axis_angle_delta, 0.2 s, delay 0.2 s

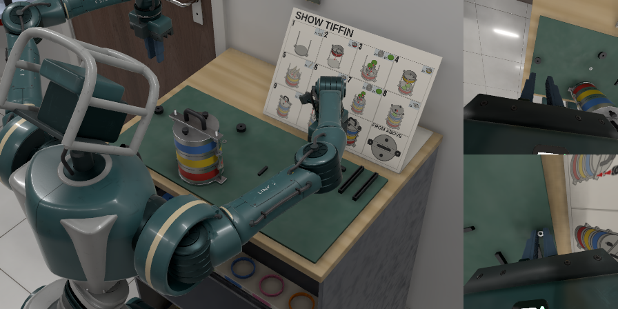R 614 -166 20, 0 0 -100, 100 -1 0, 11. L 512 308 199, 1 0 -100, -1 -100 0, 21. Base. Camera -457 -809 1177, 55 49 -68, 63 -77 -6

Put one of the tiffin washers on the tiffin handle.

right position: 0.0 0.0 0.7; rotation: 0.99 0.10 0.08 0.1; gripper: 0.0
left position: 0.0 0.0 0.0
base: 0.0 0.0 0.0
